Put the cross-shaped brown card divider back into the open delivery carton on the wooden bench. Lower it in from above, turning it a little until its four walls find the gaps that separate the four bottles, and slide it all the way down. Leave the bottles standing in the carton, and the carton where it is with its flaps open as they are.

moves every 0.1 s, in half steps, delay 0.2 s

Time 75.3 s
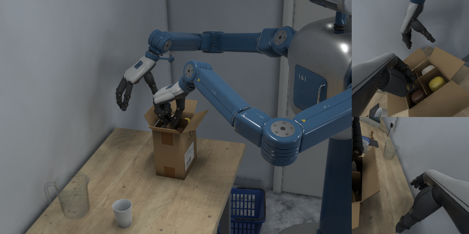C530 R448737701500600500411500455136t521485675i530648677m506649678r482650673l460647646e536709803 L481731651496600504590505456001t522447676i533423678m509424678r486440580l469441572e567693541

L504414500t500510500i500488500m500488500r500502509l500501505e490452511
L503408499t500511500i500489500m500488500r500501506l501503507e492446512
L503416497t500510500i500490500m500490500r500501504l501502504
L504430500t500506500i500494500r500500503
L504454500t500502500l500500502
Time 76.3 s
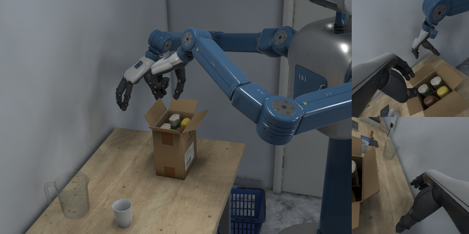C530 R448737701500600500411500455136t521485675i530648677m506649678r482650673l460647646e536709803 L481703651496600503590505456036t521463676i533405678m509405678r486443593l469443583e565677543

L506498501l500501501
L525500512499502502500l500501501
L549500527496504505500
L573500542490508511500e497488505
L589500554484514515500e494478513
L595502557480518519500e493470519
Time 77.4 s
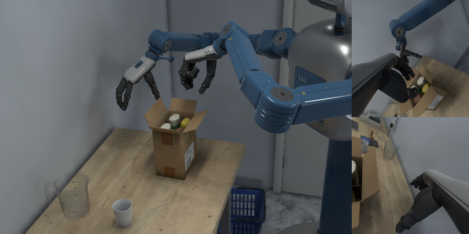C530 R448737702500600500411500455136t521485675i530648677m506649678r482650673l460647646e536711802 L511707669471595485577513437036t521462676i533405678m509405678r486443593l470445584e564668549

L569562545477520520500e477490549
L559574540477520520500
L544584529477520522500
L532594521477522520500e478554538
L518598513477522520500e480606524
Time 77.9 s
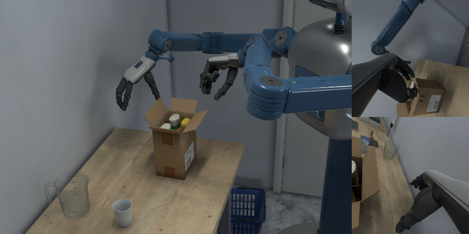C530 R448737702500600500411500455136t521485675i530648677m506649678r482650673l460647646e536710802 L526723680449582473561512422036t521462676i533405678m509405678r486443593l470445584e558666561

Re497504497 L511600510479520521500e487646518
L508600506478520523500e499660511
L506600507478520523500e512656503
L501604503479520521500e528656496
L494608499480518519500e543656483
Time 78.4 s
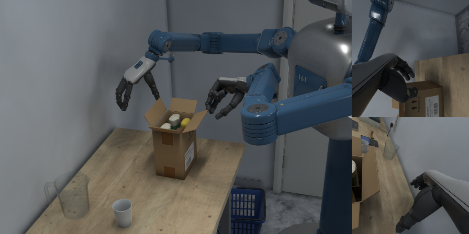C530 R448737701500600500411500455136t521485675i530648677m506649678r482650673l460647646e536710802 L527748683429564470544506410036t521462676i533405678m509405678r486443593l470445584e556700566

L475604488487514514500e549626470
L456596475492508507500e540572461
L440576463e529528456
L433552460e521504455
L440532463502502501500e516496461
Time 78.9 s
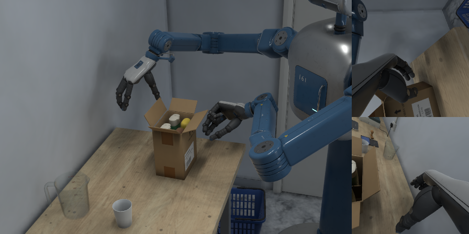C530 R448737701500600500411500455136t521485675i530648677m506649678r482650673l460647646e536710803 L518772679420553470535499406036t521462676i533405678m509405678r486443593l470445584e565726560

L454514470e512494470
L477504483e507494481
Le502494492
hold
hold
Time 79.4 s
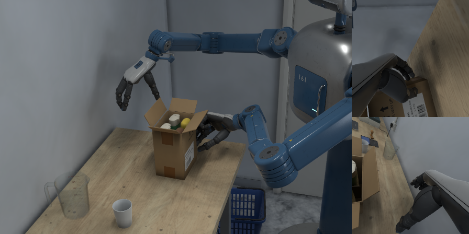C530 R448737701500600500411500455136t521485675i530648677m506649678r482650673l460647646e536710803 L508777674420552471534500406036t521462676i533405678m509405678r486443593l470445584e568725554

L495496496503500499500
L491498491
L490498489
L491498491
L490498493
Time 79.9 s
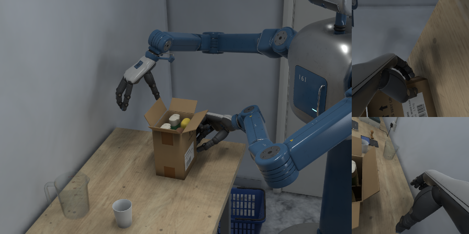C530 R448737701500600500411500455136t521485675i530648677m506649678r482650673l460647646e536710803 L506777673420553472534501406036t521462676i533405678m509405678r486443593l470445584e568724553

L492498494500498500500
L490498493
L487498490
L482498487500498500500
L480498486500496500500m499502500
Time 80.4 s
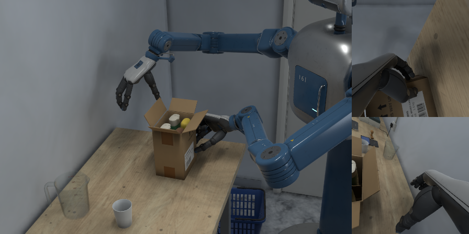C530 R448737702500600500411500455136t521485675i530648677m506649678r482650673l460647646e536710803 L504777672421553471534500406037t522462676i533405678m509403678r486443593l470445584e568724552

L480498486e497492501
L480500486m499503500e497492501
L482498487499496502500t499500501e498496499
L484498488m500504499e498498499
L487498490e498496499
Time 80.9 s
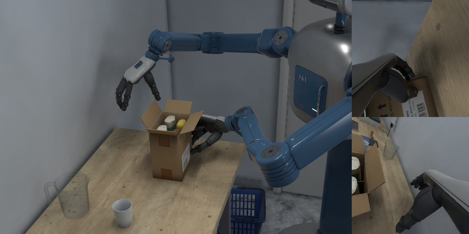C530 R448737701500600500411500455136t521485675i530648677m506649678r482650673l460647646e536710802 L499777669421553469536500407037t522463677i533405678m509403679r486443593l470445584e568722552

L491498491t499499500m500505499
Lt498499500
hold
L498500495t498498499m500505498
hold
L502498496t498498499i500499500
L517492506500498500500t497502499i500496500m499501498
L537482519t497507499i500492500m499497498
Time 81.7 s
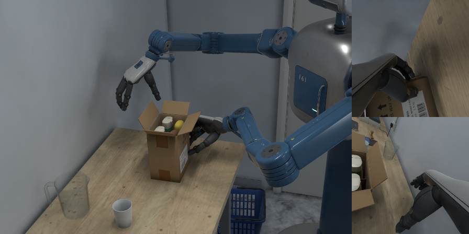C530 R448737702500600500411500455136t521485675i530648677m506649678r482650673l460647646e536710803 L497777668421553469537500407038t522463677i533405678m509403678r486443593l470445584e568722551

L559470534500496500500t499511500i500490500m499490499e487506534
L571460542500494500500t501510500i500491500m500488501e481504546
L567444540500492500500e477496551
L557430533498490499500t502503500e473488549
L538414522497490501500e482502544
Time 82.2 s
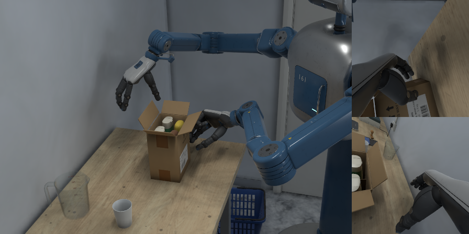C530 R448737701500600500411500455136t521485675i530648677m506649678r482650673l460647646e536710803 L509771675422554467540501408059t520474676i533393678m508394677r486443593l470445584e565723559

L522406515497492501500e500540538
L505404503498492499500e513560535
L494406493500490500500e502530529
L474422479499490502500
L459442470
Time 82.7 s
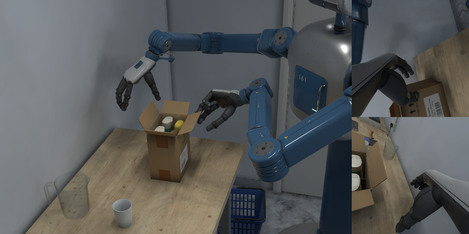C530 R448737701500600500411500455136t521485675i530648677m506649678r482650673l460647646e536710802 L515749679425554462546500411062t521475676i533392678m508392678r486443593l470445584e564730567

L455468468499496502500
L466484473
L483494484499498502500
L496496494
hold
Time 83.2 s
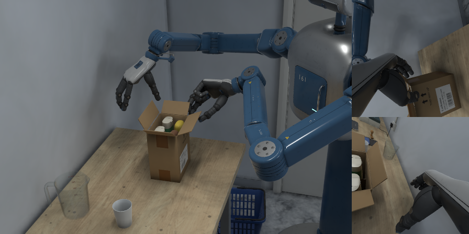C530 R448737701500600500411500455136t521485675i530648677m506649678r482650673l460647646e536710803 L506739672427554458550500413062t521475676i533392678m508392678r486443593l470445584e564725563

hold
L504490500
L504482502
L505478504
L505478504
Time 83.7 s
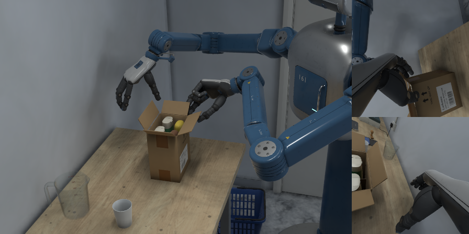C530 R448737702500600500411500455136t521485675i530648677m506649678r482650673l460647646e536710803 L505738672427553458550500413062t521475676i533392678m508392678r486443593l470445584e563725564

L505478503e490476502
L504480502e487464499
L504484502e488462497
L504488502e490468498
Le495480497
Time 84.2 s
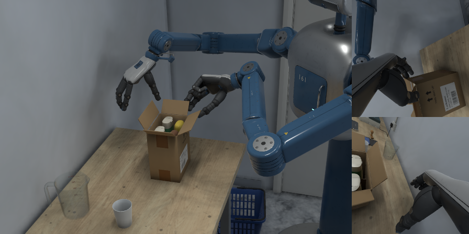C530 R448737701500600500411500455136t521485675i530648677m506649678r482650673l460647646e536710803 L506733673426553458550500413062t522475676i533392678m509392678r486443593l470445584e561718565

hold
hold
L520500509
L540500523
L557496535502502496500e487494534
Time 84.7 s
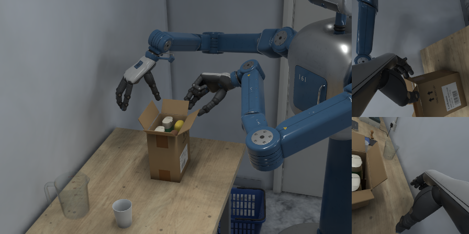C530 R448737701500600500411500455136t521485675i530648677m506649678r482650673l460647646e536710803 L506732673427553458550500413062t522475676i533392678m508392678r486443593l470445584e560716565

L563488536504504491500e480460528
L557474524508506482500e482438505
L545464508512508475500e491434482
L535454496515510472500e500436462
L529450489516510470500e506444454
